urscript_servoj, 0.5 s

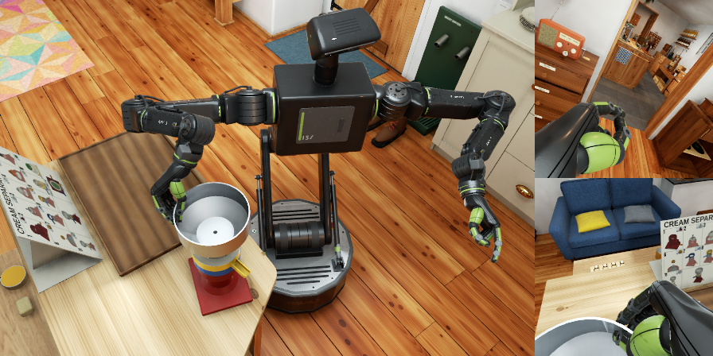R joints 122 82 -90 122 71 -108 134, 418 -427 1081, 56 19 -81, 0 -97 -23, 0, tips 15 41 123, 21 52 125, 1 53 125, -13 49 121, -28 50 109. L joints 78 85 -79 128 30 -42 140, 519 296 1020, 64 -63 -43, -70 -71 0, 0, tips 32 -78 94, 29 -110 121, 6 -40 64, -10 -37 59, -22 -38 54. Torso joints 337. Base. Camera 1053 -302 1965, -64 9 -76, 10 99 3
servoj([2.1240, 1.4353, -1.5666, 2.1222, 1.2341, -1.8764, 2.3360]) # right
rq_move(255) # right
set_thumb([0.015, 0.041, 0.123]) # right
set_index([0.021, 0.052, 0.125]) # right
set_middle([0.001, 0.053, 0.125]) # right
set_ring([-0.013, 0.049, 0.121]) # right
set_little([-0.028, 0.050, 0.109]) # right
servoj([1.3689, 1.4881, -1.3773, 2.2321, 0.5195, -0.7343, 2.4431]) # left
rq_move(255) # left
set_thumb([0.032, -0.078, 0.094]) # left
set_index([0.029, -0.110, 0.121]) # left
set_middle([0.006, -0.040, 0.064]) # left
set_ring([-0.010, -0.037, 0.059]) # left
set_little([-0.022, -0.038, 0.054]) # left
set_torso([0.337])
set_base([0.000, 0.000, 0.0000])

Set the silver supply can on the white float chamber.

servoj([2.1116, 1.4474, -1.5695, 2.1336, 1.2329, -1.8611, 2.3465]) # right
set_thumb([0.022, 0.075, 0.104]) # right
set_index([0.019, 0.034, 0.115]) # right
set_middle([0.004, 0.042, 0.119]) # right
set_ring([-0.012, 0.045, 0.119]) # right
set_thumb([0.033, -0.078, 0.094]) # left
set_ring([-0.010, -0.037, 0.058]) # left
set_little([-0.022, -0.037, 0.055]) # left
set_base([0.000, 0.000, 0.0001])
